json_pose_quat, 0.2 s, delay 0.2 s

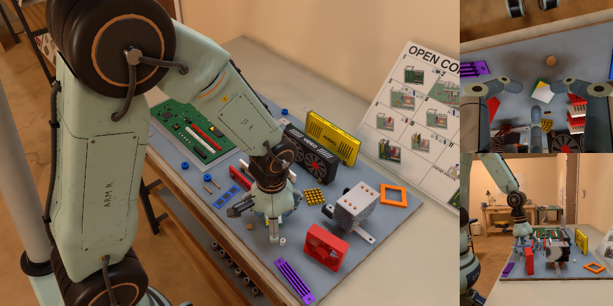R 319 -28 30, 11 0 -99, 65 75 7, 47, tips 0 -31 133, 28 16 132, -27 16 133. Base. Camera -29 -344 726, 42 56 -71, 78 -63 -4
{"arm": {"position": [0.319, -0.028, 0.030], "rotation": [0.051, 0.350, 0.935, 0.018], "gripper": 0.047, "thumb": [0.000, -0.031, 0.133], "index": [0.028, 0.016, 0.132], "middle": [-0.027, 0.016, 0.133]}, "base": [0.000, 0.000, 0.000]}

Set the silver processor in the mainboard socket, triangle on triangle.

{"arm": {"position": [0.321, -0.028, 0.020], "rotation": [0.052, 0.350, 0.935, 0.017], "middle": [-0.027, 0.015, 0.132]}}
